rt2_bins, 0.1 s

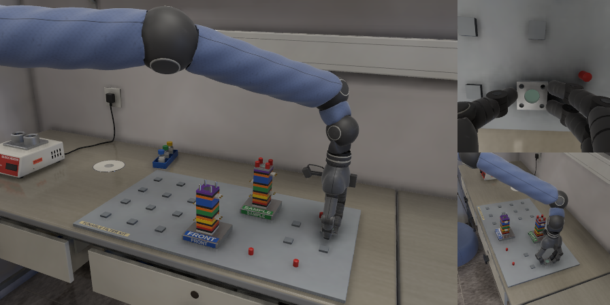R 882 -784 33, 1 0 -100, 92 40 0, 40, tips 0 -34 177, 15 28 178, -15 29 178. Base. Camera 77 -1228 552, 65 68 -34, 73 -68 2

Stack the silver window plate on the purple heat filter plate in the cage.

0 122 133 137 128 128 128 212 128 128 128 128 128 128 128 128 128 128 128 128
